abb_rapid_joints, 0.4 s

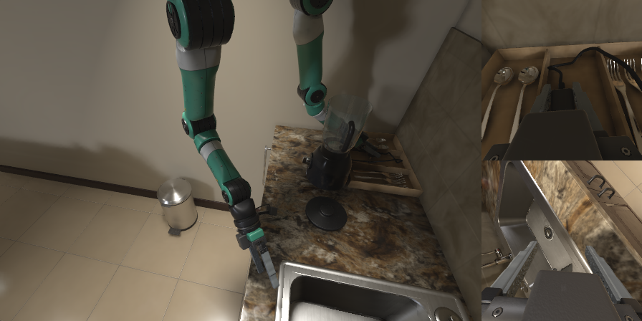R joints 17 -27 101 -1 -33 94, 262 -284 272, 64 -21 -74, -70 26 -67, 80. L joints 56 6 43 114 -20 -126, 297 499 231, 71 48 -51, 56 -83 0, 35. Torso joints 570. Base. Camera 382 -511 922, -50 54 -68, 74 67 -1
T_ROB_R: MoveAbsJ [17.1,-26.6,101.1,-1.4,-32.5,93.7], vmax, fine, tool0;
T_ROB_R: g_MoveTo 80.0;
T_ROB_L: MoveAbsJ [55.5,6.0,43.0,113.9,-19.9,-126.4], vmax, fine, tool0;
T_ROB_L: g_MoveTo 35.2;
Set_torso [570.5];
Set_base [0.0,0.0,0.0];

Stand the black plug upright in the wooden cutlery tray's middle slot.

T_ROB_R: MoveAbsJ [17.1,-26.6,101.2,-1.4,-32.6,93.6], vmax, fine, tool0;
T_ROB_L: MoveAbsJ [55.5,6.0,42.9,114.6,-20.0,-127.0], vmax, fine, tool0;
T_ROB_L: g_MoveTo 47.2;
Set_base [0.1,0.0,0.0];
